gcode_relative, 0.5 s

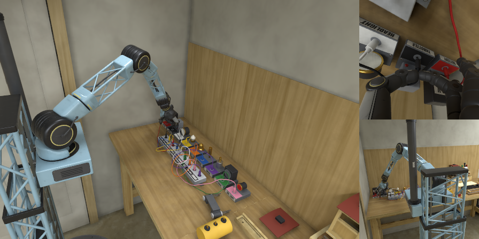R 826 441 78, 40 21 -89, -46 89 0, 0, tips 0 -12 159, 30 94 176, 0 6 162, -30 94 177. Base. Camera 112 -981 973, 42 77 -47, 89 -46 5

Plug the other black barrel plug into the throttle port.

G91 G1 X0.8 Y-1.3 Z-8.1 A0.0 B0.0 C0.0 S0.4
M100 (thumb) 0.0 8.3 -7.3
M100 (middle) 0.0 -13.0 -14.4
